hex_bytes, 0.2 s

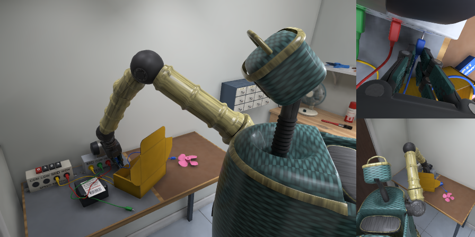R -306 766 1059, 14 96 26, 80 -26 54, 13. Base. Camera 820, 1 42 91, 100 -3 0

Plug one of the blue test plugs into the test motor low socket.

828801806800800800FFD800800800
